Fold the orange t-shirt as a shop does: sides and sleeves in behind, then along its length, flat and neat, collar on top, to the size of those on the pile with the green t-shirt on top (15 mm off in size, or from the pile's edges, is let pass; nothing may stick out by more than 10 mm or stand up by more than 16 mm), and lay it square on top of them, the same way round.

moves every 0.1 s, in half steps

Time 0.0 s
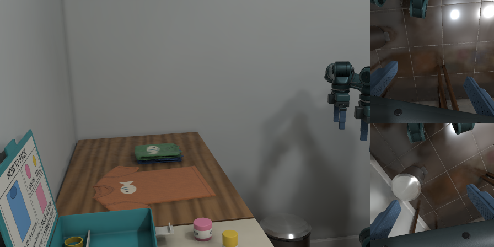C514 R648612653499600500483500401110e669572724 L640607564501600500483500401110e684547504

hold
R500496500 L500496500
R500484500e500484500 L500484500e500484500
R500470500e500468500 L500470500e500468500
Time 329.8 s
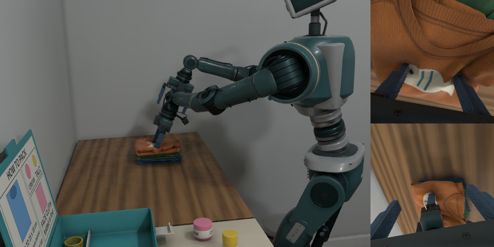C514 R482601707457590495590543511110e578570708 L465634675458591495513500401076e524575613

hold
hold
hold
hold
L498508499
hold
L500506500
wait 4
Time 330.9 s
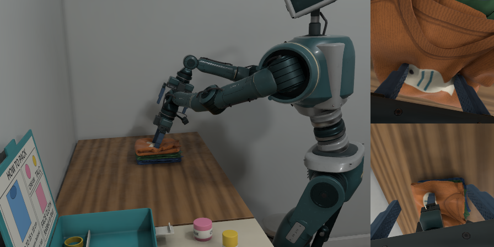C514 R482601707457590495590543511110e578570708 L465634676458591495513500401076e524575613

Le511510504
hold
Le515512506
hold
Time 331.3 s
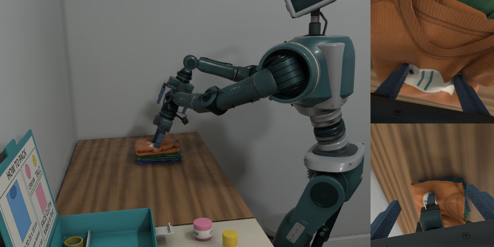C514 R482601707457590495590543511110e578570708 L465634676458591495512500401076e526576614

Le516510508
hold
L501506498497500503500e514506509
L501504498491500507500e516490521
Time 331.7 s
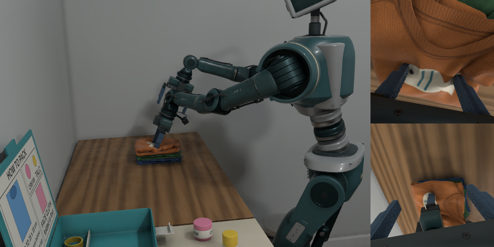C514 R482601707457590495590543511110e578570708 L465634676458590494512500401076e529577616

L502502501485500512500
L502500501484500513500
L503498497485500512500e517448528
L505498493488502510500
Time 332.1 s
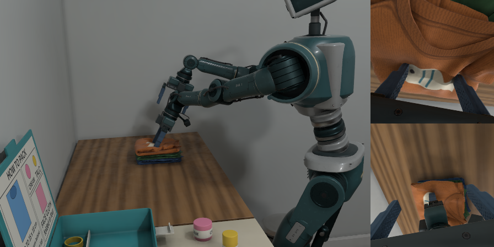C514 R482601707457590495590543511110e578570708 L466633676450585486513491401075e532568622

L500494494490500509504
L497490497493500506500e497508497
L498494495494500504500e489512490
L503502492493502502504e488508485
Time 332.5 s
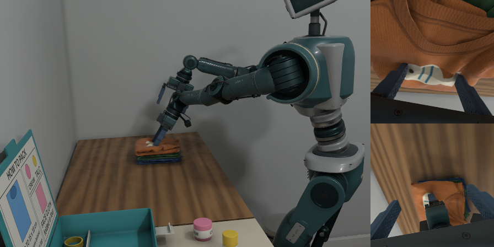C514 R482601707457590495590543511110e578570709 L465631675445582482513488402079e532568623

L507510488493502502500e488508491
L504510489493500502503e496506494
L501504492e492506493
L503502492496500499500e487508489
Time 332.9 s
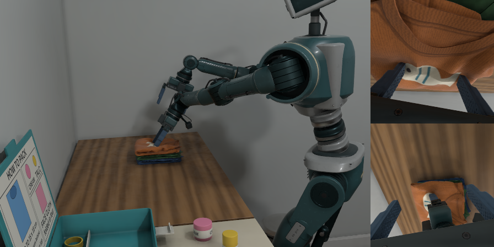C514 R482601707457590495590543511110e578570708 L466632674444580480513484402086e531569621

L501504492e490506488
L500504494e495506492
Le498504495
hold
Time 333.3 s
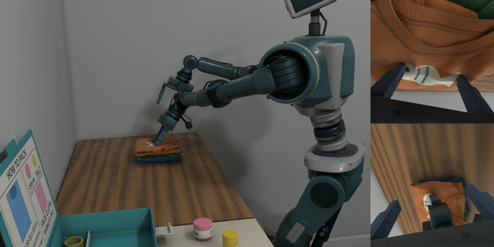C514 R482601707457590495590543511110e578570709 L466632673444580479512484402087e528570619

hold
L500502494498500499496
L500502494496500499493
L500504494
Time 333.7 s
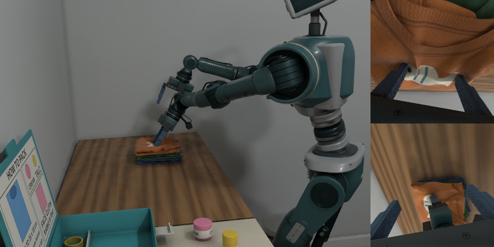C514 R482601707457590495590543511110e578570709 L466632673444580479512483402080e528571618

L501502496496500500496
L500502494
L500502494496500499500
hold
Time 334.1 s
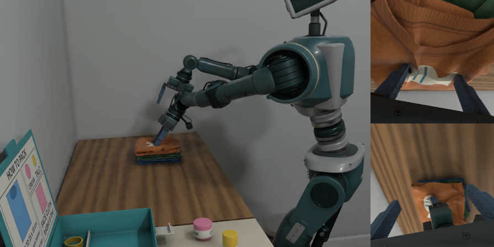C514 R482601707457590495590543511110e578570709 L466632672444580478512481402076e528571619

hold
hold
hold
L500500494
L501498492
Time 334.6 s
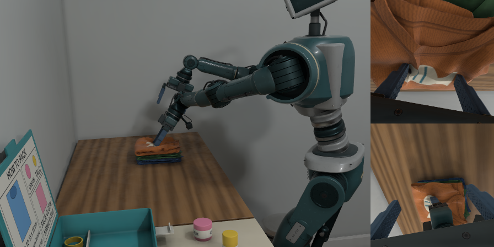C514 R482601707457590495590543511110e578570709 L466632672444580478512481403076e528571618

L499494491
L501492492
L501490492
L501490492
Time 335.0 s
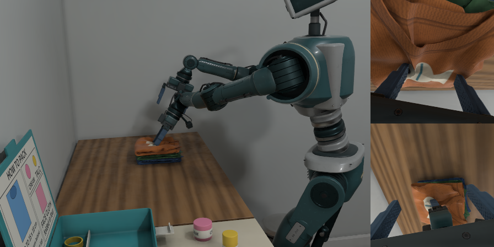C514 R482601707457590495590543511110e578570709 L466631670444580477512481403076e524572614

L502490490503498499500
L502490490505498498500
L502488490508500496500
L502484490510500495500
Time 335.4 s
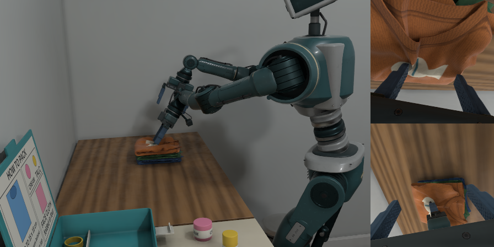C514 R482601707457590495590543511110e578570709 L467628668445581480512484402076e518574608

L500480489513498494500
L499474491514498492500e470494465
L500472494514500490500
L500472496514500490500
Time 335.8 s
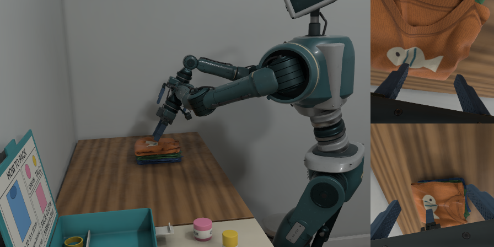C514 R482601707457590495590543511110e578570709 L467623666450586488513493401076e512573600

L500484496
hold
L500500500500500500500
hold
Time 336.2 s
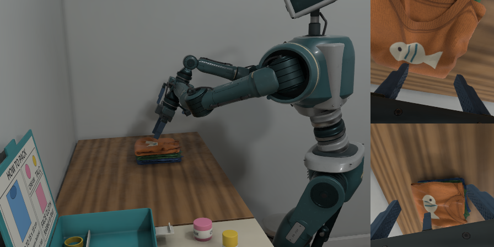C514 R482601707457590495590543511110e578570709 L467621666452588491513497401076e511573598

L500502500501500498493
L505502493507500494500
L511502487514500492493
L513504481517500489500
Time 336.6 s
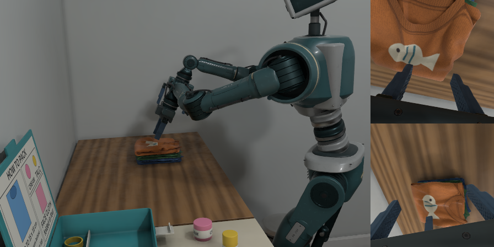C514 R482601707457590495590543511110e578570709 L468621664456590497512503401064e509575594

L514506484518500487493
L514506484518500485500
L515506482519502484493
L515508482521502482500
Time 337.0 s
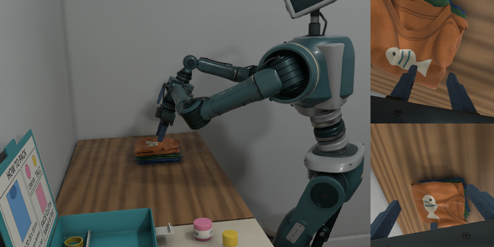C514 R482601707457590495590543511110e578570709 L472622660467594510513515402050e507580583

L515510482522504480493
L516512485525506479500
L516512485525508477493e499520444
L514514486525508479500
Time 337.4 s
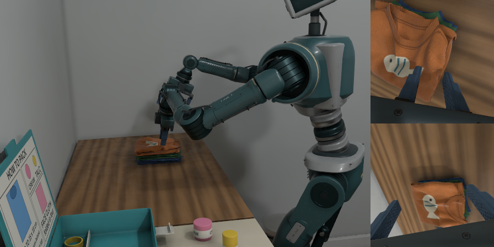C514 R482601707457590495590543511110e578570709 L475625657482594529512531406035e506585571

L513516488522508480500
L510520491519506484500
L506522496512504490500
L503528497507502494500
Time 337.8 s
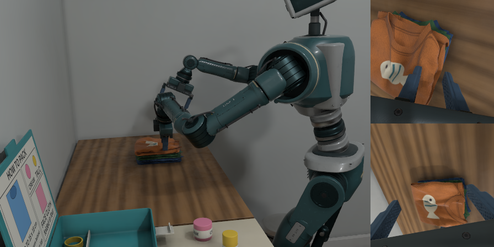C514 R482601707457590495590543511110e578570708 L477629655493591541512541410035e508589564

L502530501506502496500
L502532501
L501528503500500500500
L501516503
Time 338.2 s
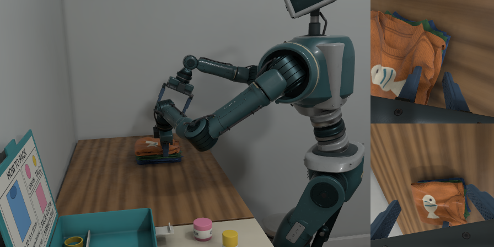C514 R482601707457590495590543511110e578570708 L477635656495591542512542410035e510592564

hold
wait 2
L499500502500500500495
L499500504
L499498504500500500493
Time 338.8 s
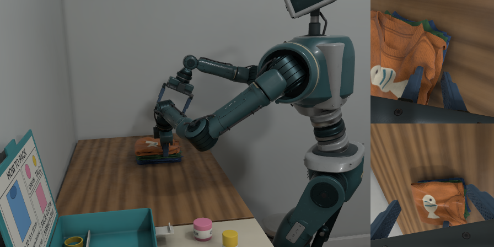C514 R482601707457590495590543511110e578570708 L477636656495591542512543410030e510592564

L499498504
L500500506
L500500506
L500500506
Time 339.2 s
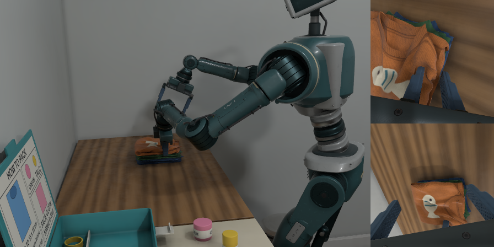C514 R482601707457590495590543511110e578570708 L477635657495591542512542410027e510592565

L500500506
L499500508
L499500508
L499500508
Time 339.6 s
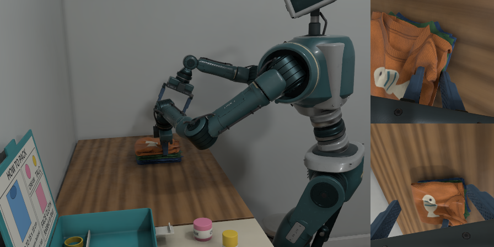C514 R482601707457590495590543511110e578570708 L477635659495591542512542410027e510591567

L498500506
L498500506
L500500506
L500500506
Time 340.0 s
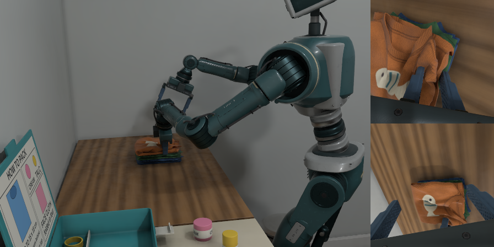C514 R482601707457590495590543511110e578570708 L477635660495591542512542410027e510591568

L498500506
L499500504
hold
hold
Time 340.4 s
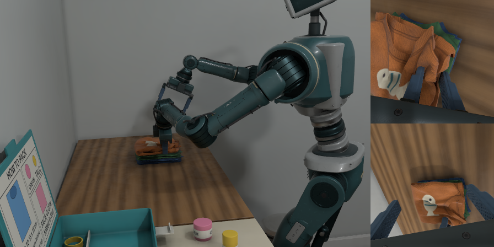C514 R482601707457590495590543511110e578570708 L476635661495591542512542410027e510591569

L502502501488500498500
L501504503477500498500
L499504504474500497500
L500504500474500497500
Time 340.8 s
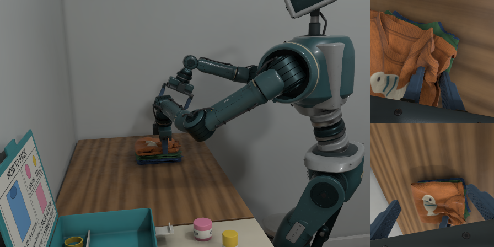C514 R482601707457590495590543511110e578570708 L476636661497596527513528405027e509588576

L500502500482500497500
L500502500496500499500
L501500498510500502500
L501498496522500504500
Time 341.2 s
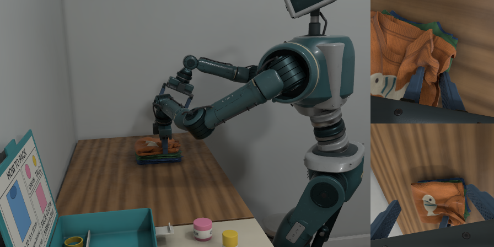C514 R482601707457590495590543511110e578570708 L477636661496596528513528405027e509586578

L500496494526500503500
L500496494525500503500
L499496491516500502500
L500496489510500502500
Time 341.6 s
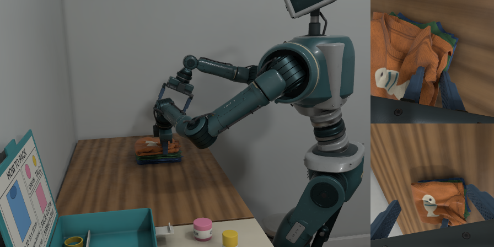C514 R482601707457590495590543511110e578570708 L477635659495591542512542410027e510591568

L500496487508500501500e498502471
L503496486506500500500
L503494486
L501492485
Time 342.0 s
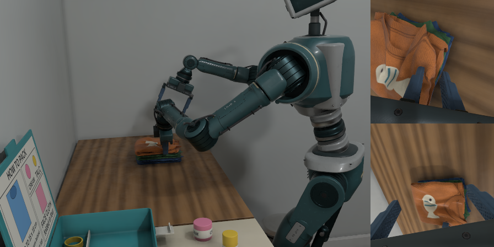C514 R482601707457590495590543511110e578570708 L477633656494589545512546412027e510592563

L500488487498500499500
L498484489496500500500
L496476492490498503500
L495472496485498505500
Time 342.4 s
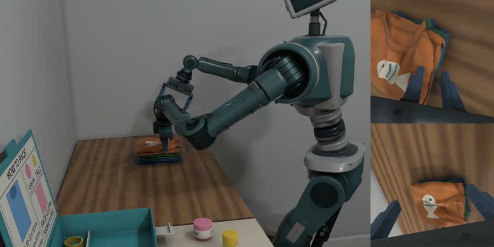C514 R482601707457590495590543511110e578570708 L477629654493591540512541410027e508590562

L491468501481496510500
L488468504479494511500
L492478505485496507500
hold
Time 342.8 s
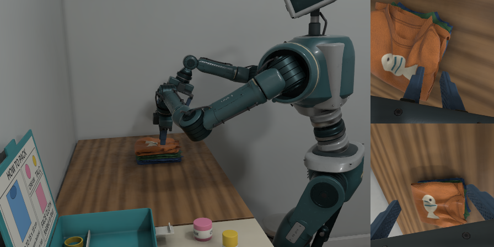C514 R482601707457590495590543511110e578570708 L475624655486595529513531406027e506585568

hold
hold
hold
R495500496499500502493 L500496500494500500505
R488502491499500504500 L503490499487500500511
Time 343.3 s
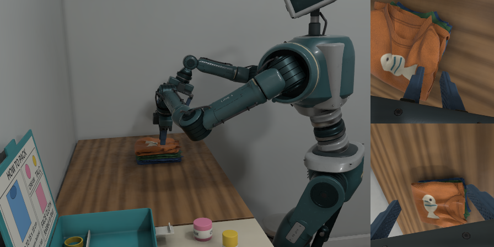C514 R481601706457590495589543511106e578570708 L475624654486595527513529405027e506584569

R486504491500500504493 L504486501485500501500
R486504493500500504493 L503486499485500501517
R485504490500500506493 L504486500483500500500
R483506489500500506493 L504486500483500500524
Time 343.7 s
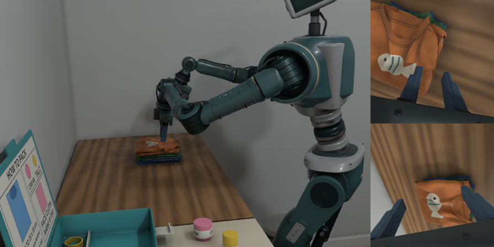C514 R478602704454588495588547511092e577571707 L475621654486598516513518402037e505581575

R481508489498500506493 L506486502483500500500
R479510488497500508493 L508484501485498501514
R480510486499500508493 L510482502485498501500
R480512486499500508493 L510482502487500501509
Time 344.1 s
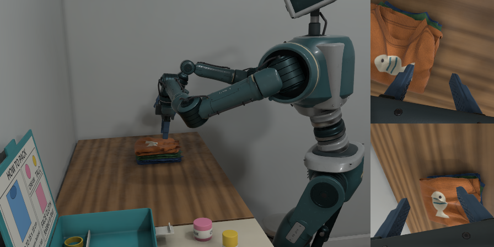C514 R474604702449586494585551511078e575572704 L477617654486599504513506401060e505577581

R475514487499500508493 L511482504489500500500
R473516486499500508493 L511484504493500502509
R473516486500500511493 L512484507
R474516484500500511493 L515484506497500501508
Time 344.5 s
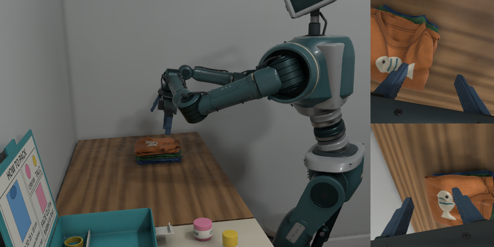C514 R468607699444582493582557510064e574574701 L480614656484599499513501401077e505575585

R475518487498500510493 L517484506499500502500
R475522487499500508493 L519484507499500502507
R475524487499500508493 L521486508499500502500
R475524487499500508493 L523486508499500502507
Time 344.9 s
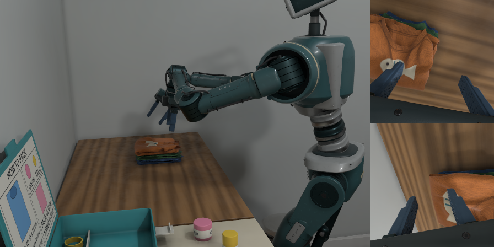C514 R463612696438578493578562510050e571576697 L484610657483599498513500401092e505574586

R476524489499500508493 L521488508e497488503
R476524489499500508493 L519488507500500500505e495484502
R478524490499500508493 L518490504499500502500e496486500
R480522490499500508493 L521492506499500502506e497490501
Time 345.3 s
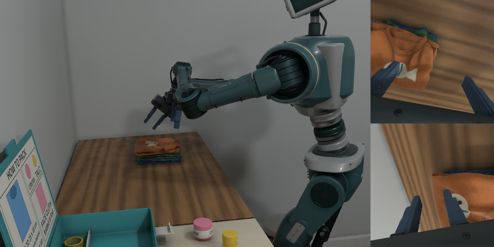C514 R458617693434575492574567510036e569577692 L488608658482598497513500401104e505571587

R482522491499500508493 L519492505e497488503
R484520492500500506493 L517492506e497488501
R489512494500500504493 L509496503
R494504498499500502493 L504498501
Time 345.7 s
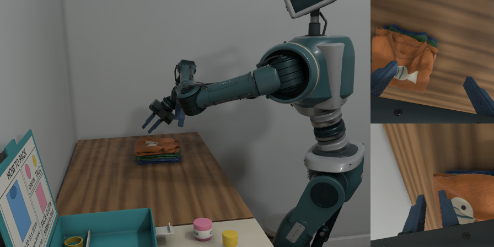C514 R454621691430571492571570510022e567577689 L491606660481598497513500401110e504569588

R500502500500500500493
R500498500500500500493
R502500501500502500494
R500500500500502500496
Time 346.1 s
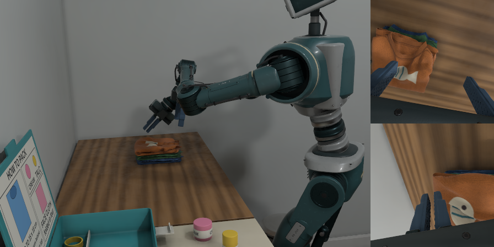C514 R454621691430571492571570509008e567577689 L491606659481598497513500401110e504569588

R500500500500500500497 L500500500
hold
R499504502
R499510502
